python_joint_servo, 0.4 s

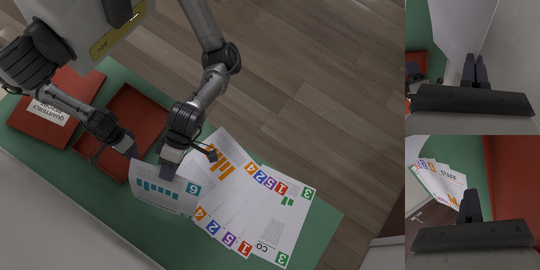R joints -38 2 -11 134 -12 -59 101, 260 -188 867, 61 0 -79, -79 -1 -61, 0. L joints 43 -2 -58 106 39 -80 96, 422 -195 1098, 22 -68 -70, 22 -67 71, 2. Torso joints 454. Base. Camera 596 -348 2161, -15 27 -95, 77 64 6
right.servo_j([-0.670, 0.043, -0.190, 2.344, -0.205, -1.025, 1.759])
right.gripper.move(0.000)
left.servo_j([0.753, -0.043, -1.012, 1.849, 0.673, -1.396, 1.671])
left.gripper.move(0.002)
torso.move(0.454)
base.move(0.000, 0.000, 0.000)

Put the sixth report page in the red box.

right.servo_j([-0.669, 0.046, -0.188, 2.344, -0.203, -1.026, 1.759])
left.servo_j([0.755, -0.046, -1.012, 1.845, 0.672, -1.397, 1.671])
left.gripper.move(0.000)
base.move(-0.121, -0.010, 0.034)
